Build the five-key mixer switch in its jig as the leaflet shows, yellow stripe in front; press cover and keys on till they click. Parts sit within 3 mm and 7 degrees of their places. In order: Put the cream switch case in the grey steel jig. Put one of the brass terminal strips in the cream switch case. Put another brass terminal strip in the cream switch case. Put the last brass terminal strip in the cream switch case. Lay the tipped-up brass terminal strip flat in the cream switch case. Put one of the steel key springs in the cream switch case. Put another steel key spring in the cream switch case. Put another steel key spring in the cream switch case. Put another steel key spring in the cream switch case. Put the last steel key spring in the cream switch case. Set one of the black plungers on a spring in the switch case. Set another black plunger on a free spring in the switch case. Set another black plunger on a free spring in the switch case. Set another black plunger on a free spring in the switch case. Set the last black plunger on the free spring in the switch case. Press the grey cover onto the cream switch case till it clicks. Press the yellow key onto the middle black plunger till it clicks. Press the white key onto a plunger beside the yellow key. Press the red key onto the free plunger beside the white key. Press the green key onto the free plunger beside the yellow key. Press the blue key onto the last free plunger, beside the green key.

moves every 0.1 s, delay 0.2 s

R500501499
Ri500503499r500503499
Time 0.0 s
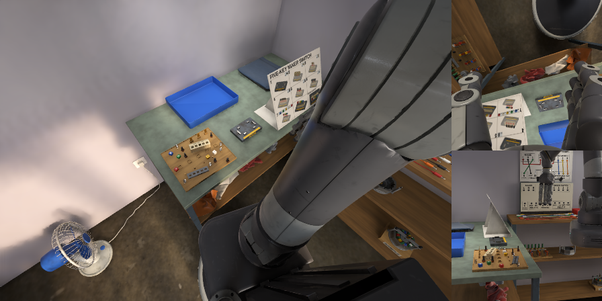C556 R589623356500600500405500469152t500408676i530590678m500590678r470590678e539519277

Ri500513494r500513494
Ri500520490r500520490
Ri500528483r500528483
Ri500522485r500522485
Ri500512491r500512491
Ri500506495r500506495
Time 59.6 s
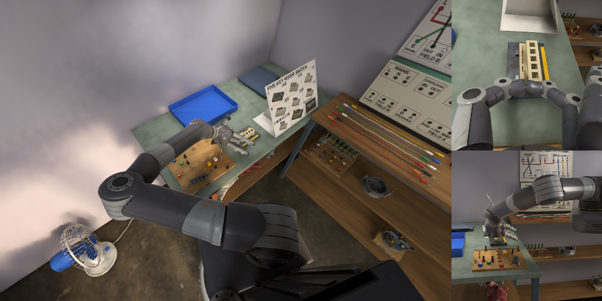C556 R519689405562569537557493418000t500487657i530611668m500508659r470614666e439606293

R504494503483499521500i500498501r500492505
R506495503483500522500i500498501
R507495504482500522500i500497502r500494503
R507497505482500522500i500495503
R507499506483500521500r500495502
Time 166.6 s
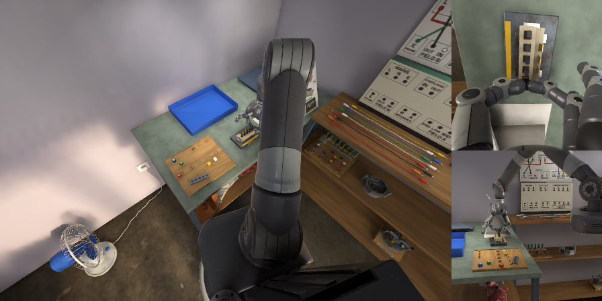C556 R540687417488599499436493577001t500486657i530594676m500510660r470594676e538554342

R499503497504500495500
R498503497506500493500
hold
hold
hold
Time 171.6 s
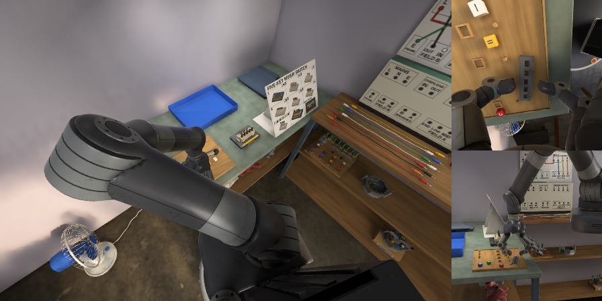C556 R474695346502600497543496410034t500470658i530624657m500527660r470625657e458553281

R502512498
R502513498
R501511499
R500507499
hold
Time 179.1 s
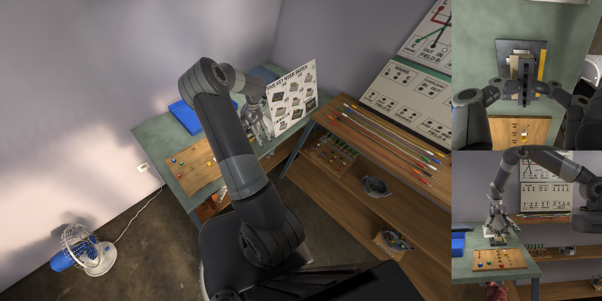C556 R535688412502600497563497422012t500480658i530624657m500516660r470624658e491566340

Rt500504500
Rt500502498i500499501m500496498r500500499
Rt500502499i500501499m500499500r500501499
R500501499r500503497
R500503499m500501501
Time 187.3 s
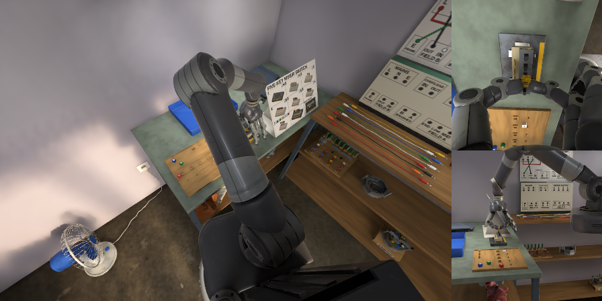C556 R534682410501600499563499423007t500482658i530595676m500513660r470595676e491560336

R500501498501499500500
hold
hold
R500500499501500501500
R499501500501499501500
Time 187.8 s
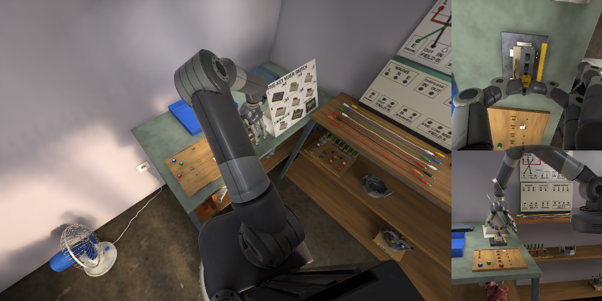C556 R533682410500600502566502425008t500482658i530595676m500513660r470595676e491559335

R500503500
R500504500
R500505499
R501505499
R501505499
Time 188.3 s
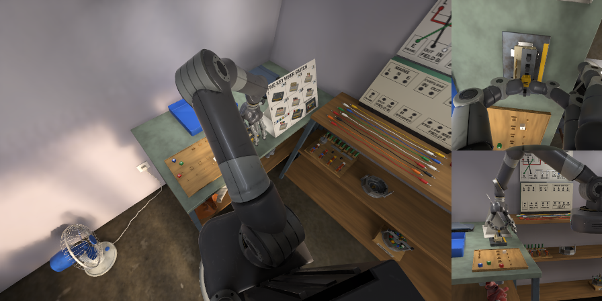C556 R533684410499600503567503426008t500482658i530595676m500514660r470595676e492559335

R500505499
R500505498
R500505498
hold
hold
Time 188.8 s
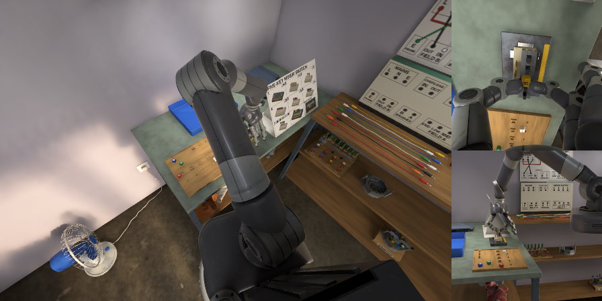C556 R533685410499600504567503426008t500482658i530595676m500514660r470595676e492560336

hold
hold
hold
hold
hold
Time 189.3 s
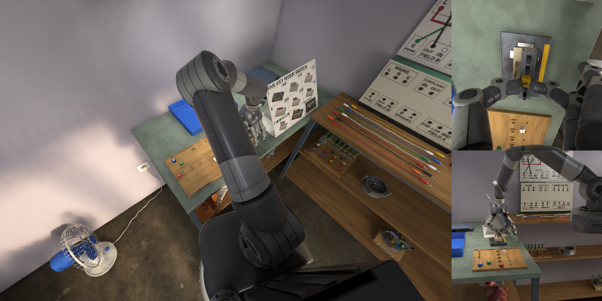C556 R533686410499600504567503426008t500482658i530595676m500514660r470595676e492560336

hold
hold
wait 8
R500501499t500503499m500495498
Rt500501500m500499500
R500500499t500499500m500501500
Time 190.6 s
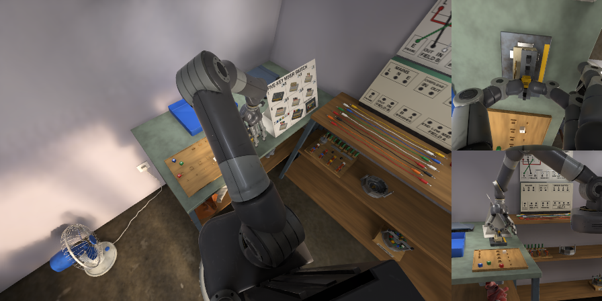C556 R533686410499600503567503426007t500483658i530595676m500513659r470595676e492560336

R499498498
R496493495500497500500t500498500m500502500
R490489490500492500500t500497500m500503500
R479492481500481500500t500493500i500512494m500508500r500512494
R470498472499470499500t500494500i500517491r500520489
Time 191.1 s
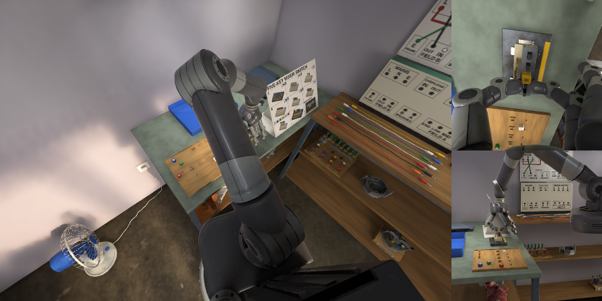C556 R531683408499600503571503430011t500481658i530595676m500515660r470595676e491557333

R468501471499464499500t500496500i500517490
R469502473499463499500i500516489r500515490
R472502474499463498500i500513490r500511491
R472502474499463498500i500510493r500509493
R472502474499463498500i500506495
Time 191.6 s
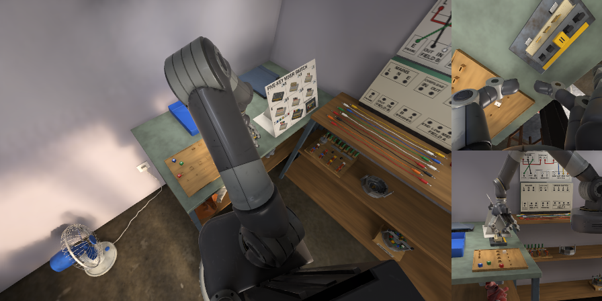C556 R514683393500600501599500489023t500475658i530618662m500522660r470619662e491546321

R471502474499463498500r500503498
R469503473500463499500i500501499
R468505472500465499500
R471512473500472499500
R476520478500480499500
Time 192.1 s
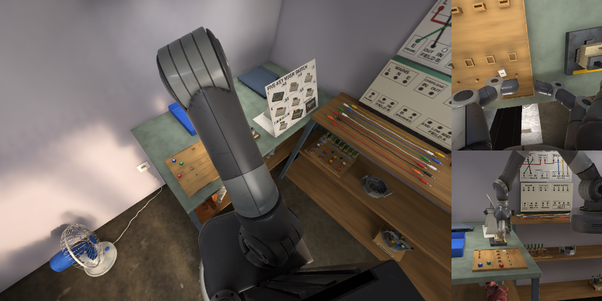C556 R497684379502600502582497557024t500475658i530624657m500522660r470624658e492539312

R486522486500490500500
R495520494
R500512498
hold
R501500499500500500500
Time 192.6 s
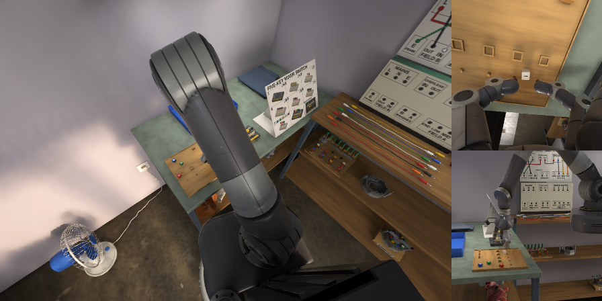C556 R490694373503600502570497572024t500475658i530624657m500522660r470623658e489542314

hold
R500501499
R500506500
R500511500
R500513500
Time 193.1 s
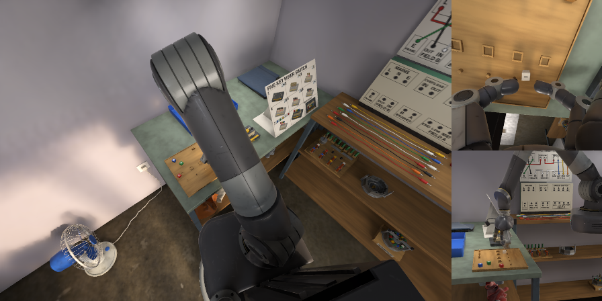C556 R490695373503600502570497572024t500475658i530624657m500522660r470623658e488543315

R500511499t500504500m500496500
R500506499t500505500
Rm500496500
Rt500504500m500496500
Rt500503500m500496500
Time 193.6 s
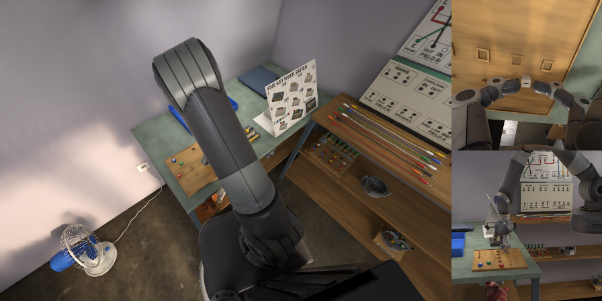C556 R490699373503600502570497572016t500479658i530624657m500519660r470623658e487545318

Rt500503500m500496500
Rt500504500m500496500
Rt500504500m500496501
Rt500499500m500499500
Rt500501499i500499501m500497498r500500499
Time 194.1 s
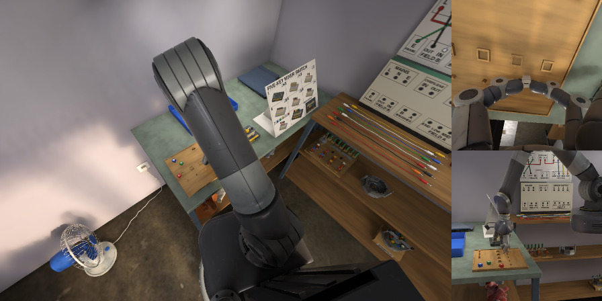C556 R490699373503600502570497572009t500483658i530624657m500514660r470623658e488545318

Rt500503497i500493506m500494496r500497503
Rt500504497m500493496r500493506
R501499499i500492506r500492506
R501489499t500505498i500492506m500492496r500491507
R502478501500502500500i500492506r500493505
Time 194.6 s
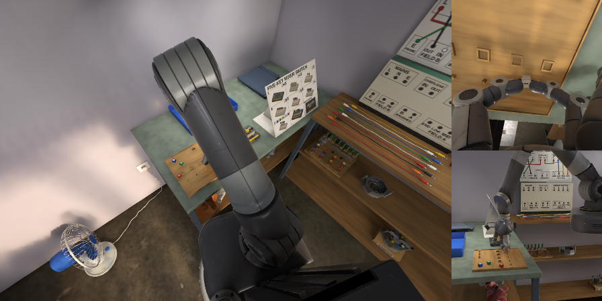C556 R490699373503600502570497572009t500482658i530619662m500514660r470618663e488545318

R510469507500511500500i500492505r500493505
R518466515500522500500t500505497i500492505r500496503
R525476521500531500500i500492505r500497502
R529488524500536500500i500492505r500499500
R530496524499538500500i500492504
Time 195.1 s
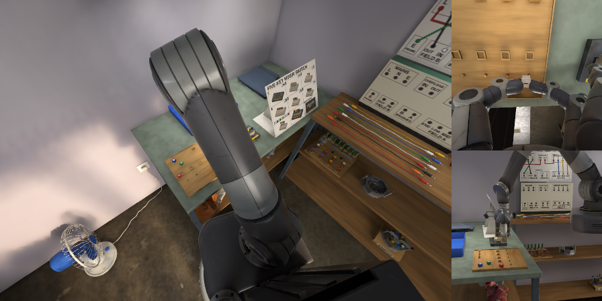C556 R495685378503600502585497553008t500482658i530607670m500514660r470608670e490540311

R529498523500538500500
R528498522501538500500
R527497521501538500500i500496501e489523521
R528497522501538500500e490524522
R529497524501537500500e495525524
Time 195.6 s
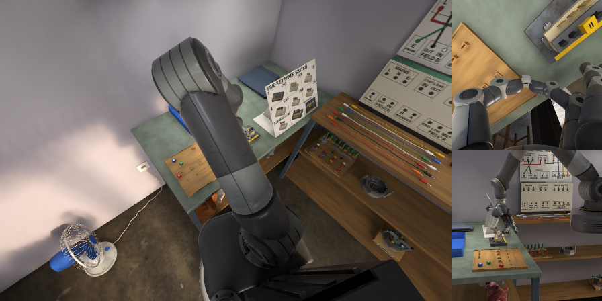C556 R513682392503600499597497474008t500482658i530597675m500514660r470602674e486548320

R530498525501534500500e499526527
R530499523501530500500e502526527
R524502518501519501500e504522523
R516505512501509500500e505517518
R508504505e503511512
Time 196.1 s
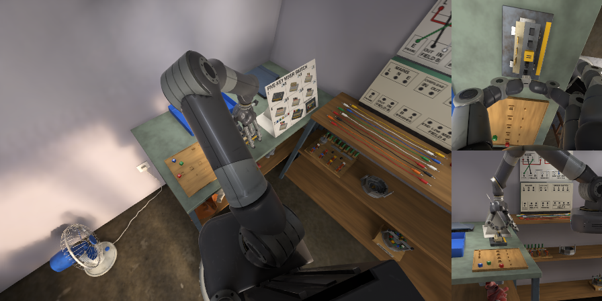C556 R528681405501600498566498425008t500482658i530594676m500514660r470602674e486558331

R503501501e500507506
hold
hold
R500502498502500501500
R500503498503501501500
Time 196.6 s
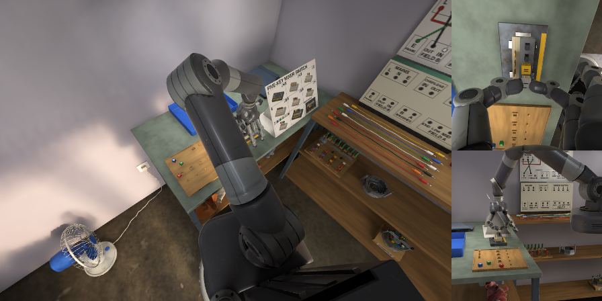C556 R530682407502600499564498423008t500482658i530594676m500514660r470602674e487560333

hold
hold
R499501499501500500500
R499501499
R500502499501501500500
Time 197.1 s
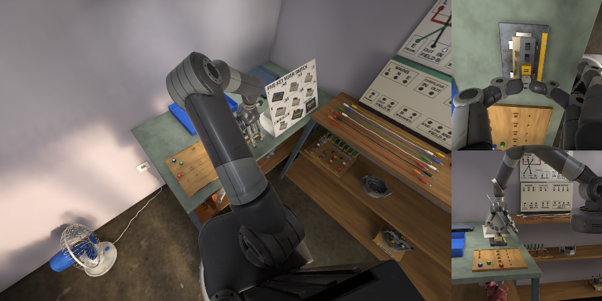C556 R530682407501600502563501423008t500482658i530594676m500514660r470602674e487559332

R500504500
R500505499500500500500
R501506499
R501506499
R501505499
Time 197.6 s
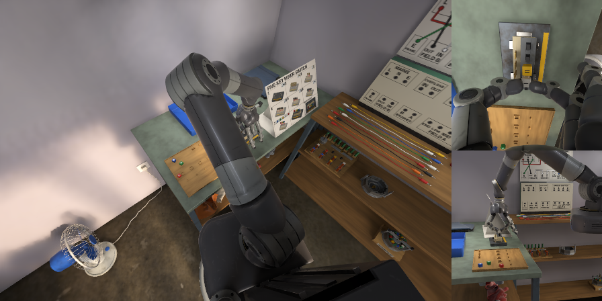C556 R529684407501600502563501422008t500482658i530594676m500514660r470602674e487560333

R500504499
R500504499
R500504499
hold
hold
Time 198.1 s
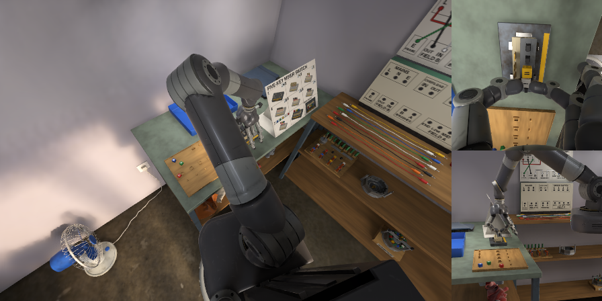C556 R529685407501600503563501422009t500482658i530594676m500514659r470601674e487560334

R500503499t500503499m500496499r500503498
R500502499t500500501m500499500r500501500
R500501499t500498500m500501500
R499500498t500499500
R495495494t500498500m500502500
R488490490500499500500t500497500i500502499m500504500
R474493481t500494500i500516492m500507501r500512492
R462500472499498500500i500520489
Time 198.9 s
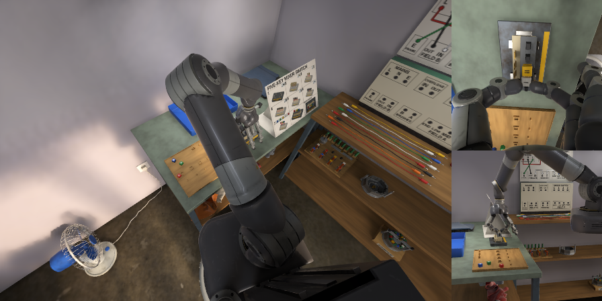C556 R528684406501600502563501422011t500480658i530594676m500515659r470602674e485558330

R456504468499497499500i500517490r500516488
R456505468499497499500i500516489m500502500r500513490
R457506468499497500500r500510492
R456506468499496500500i500508493m500501500r500506495
R456506468499496500500i500503497r500503497
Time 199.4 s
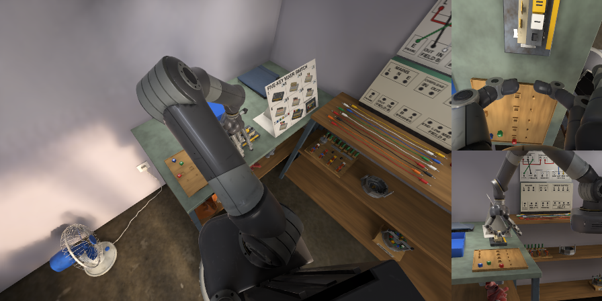C556 R506684391502600501566500425023t500475658i530619662m500522660r470620661e474553314

R456506467498497500500i500502498
R457506468498497500500
R456506468499496500500i500501499r500504497
R456506468499496500500
R456506468499496500500r500503497
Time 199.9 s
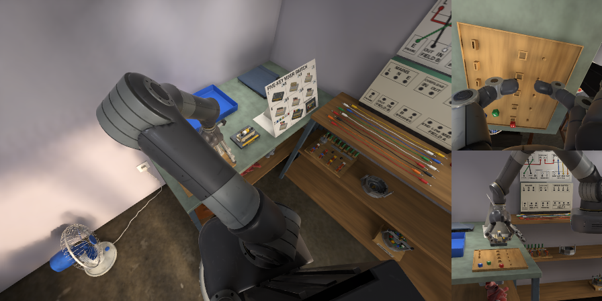C556 R481687373502600500571498430024t500475658i530624657m500522660r470621660e465552297

R456506468499497500500
R457506468499497500500
R460506470499497500500
R465506474499498500500
R474508481
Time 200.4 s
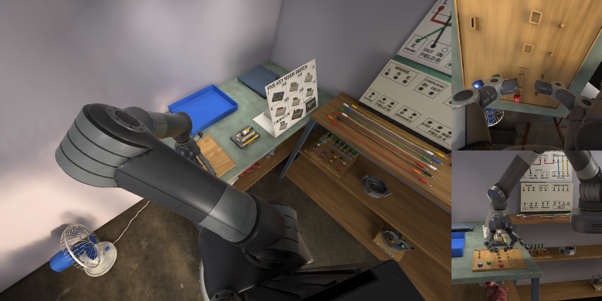C556 R457690356503600498576497435024t500475658i530624657m500522660r470625657e458554281

R483509487
R492506493
hold
hold
hold
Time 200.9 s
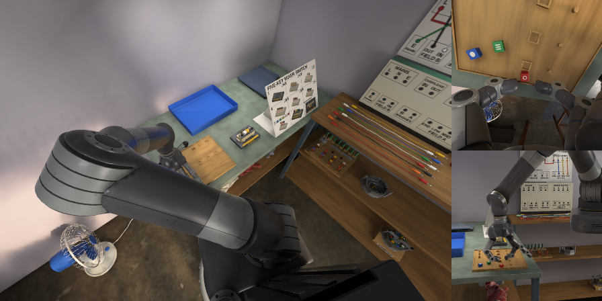C556 R446694348503600498576496436024t500475658i530624657m500522660r470625657e455557276

R501506499500496500500
R501512499500493500500
R500513499500495500500
R500511500
R501506499
